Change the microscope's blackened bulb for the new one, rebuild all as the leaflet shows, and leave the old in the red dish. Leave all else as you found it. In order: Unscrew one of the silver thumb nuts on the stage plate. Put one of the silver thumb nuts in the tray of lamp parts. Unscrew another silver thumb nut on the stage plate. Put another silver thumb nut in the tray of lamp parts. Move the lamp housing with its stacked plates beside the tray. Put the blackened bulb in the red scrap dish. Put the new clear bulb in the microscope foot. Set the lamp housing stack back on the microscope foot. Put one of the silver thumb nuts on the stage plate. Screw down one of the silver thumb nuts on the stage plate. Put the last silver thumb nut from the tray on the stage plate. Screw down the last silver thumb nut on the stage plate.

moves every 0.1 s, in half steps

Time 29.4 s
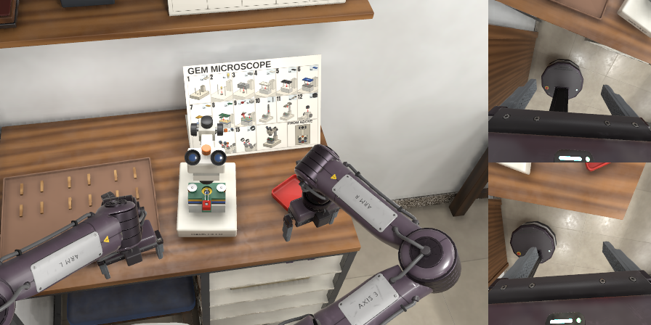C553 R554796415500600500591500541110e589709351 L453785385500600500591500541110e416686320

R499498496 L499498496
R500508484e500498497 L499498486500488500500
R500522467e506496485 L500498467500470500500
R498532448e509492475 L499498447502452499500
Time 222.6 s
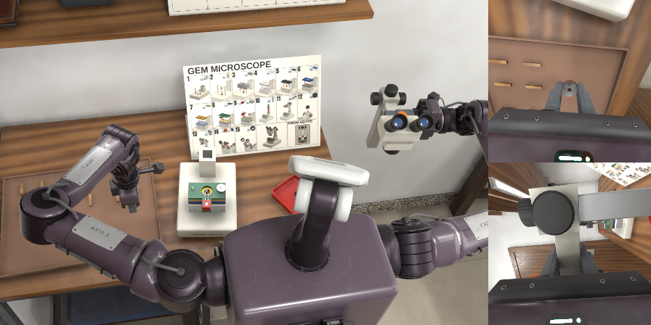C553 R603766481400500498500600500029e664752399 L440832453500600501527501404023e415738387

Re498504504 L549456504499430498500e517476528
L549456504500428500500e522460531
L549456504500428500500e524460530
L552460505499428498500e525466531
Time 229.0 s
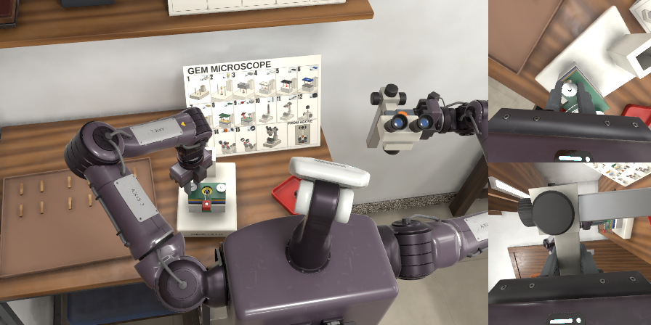C553 R603766481400500498500600500029e664753400 L481821460500600500571500570023e439713408

hold
hold
hold
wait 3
L498500497500490500515
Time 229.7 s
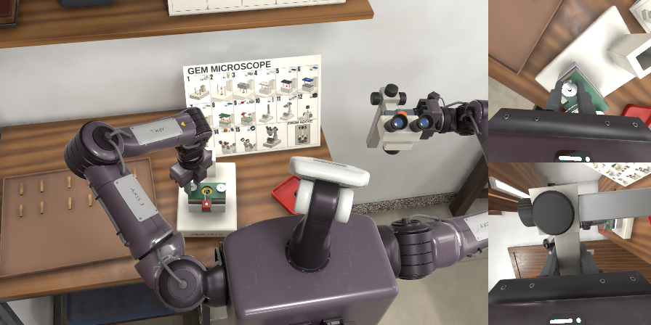C553 R603766481400500498500600500029e664753399 L481821460500600500571500570023e439713408

L498500497500474500510
L498502497502436499500
L496502495500402500500
L498498494500388500500
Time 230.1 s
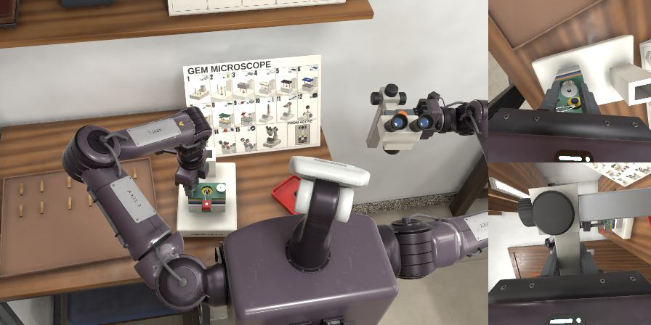C553 R603767481400500498500600500029e664753399 L481821460500600500522500598033e437717408

L498498494500384500500
L498498494500382500500e498522507
L498498497502382499500
L498498497502384499500
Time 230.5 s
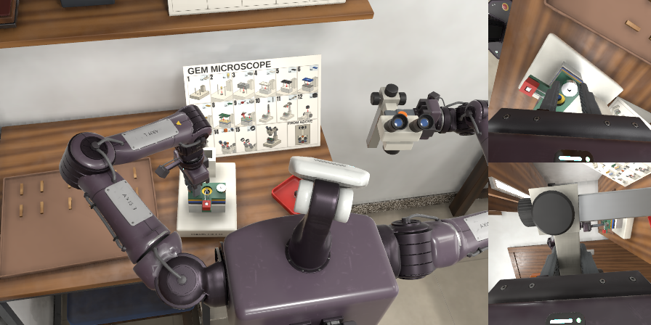C553 R604766481400500498500600500029e664753399 L481821460500600500437500578033e434722408

L496500495500384500500
L498498497500382500500
L499498496500384500500e499516506
L499498496500384500500e508498507
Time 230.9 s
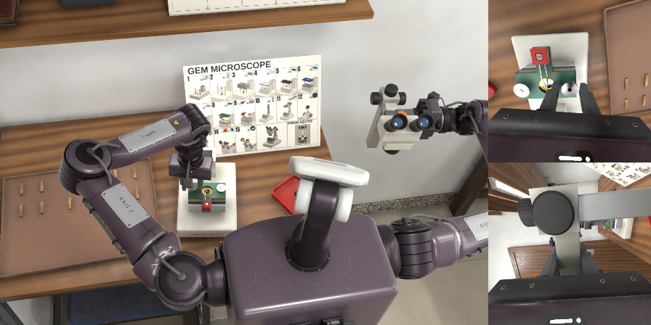C553 R603766481400500498500600500029e664753399 L481821460500600500400500500033e432727408

L498498494500382500500
L499498496502384499500e507498505
L496500495502384499500e507496505
L496498495500384500500e506504508
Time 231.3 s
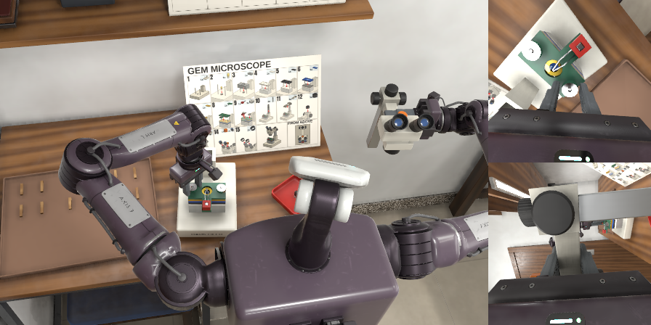C553 R604766481400500498500600500029e664753399 L481821460500600500437500422033e432726408

L498498497500384500500e509500508
L498500497500382500500
L499498496500382500500e508498507
L498498494502384499500e507496505
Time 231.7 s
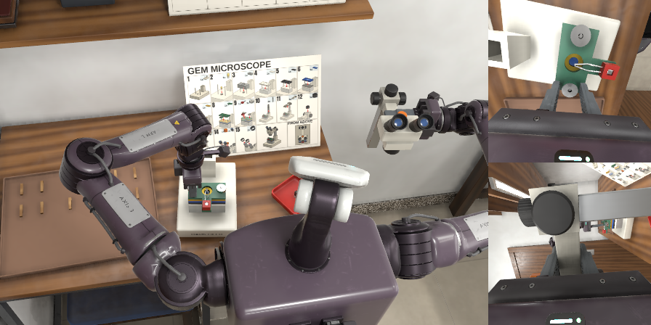C553 R603767481400500498500600500029e664753399 L481821460500600500511500401033e433727408

L498498494502384499500e507496505
L496498495499382498500e508498507
L498498497499384498500
L498498497500384500500e504502505
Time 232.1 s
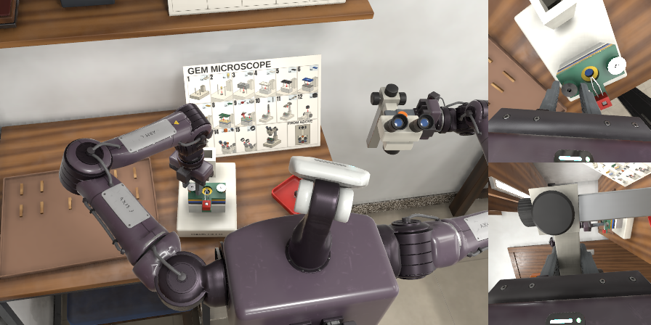C553 R603766481400500498500600500029e664753399 L481821460500600500589500455033e432727408

L496500495500382500500e508500507
L499498496502384499500
L499498496502392499500
L496498495500432500500
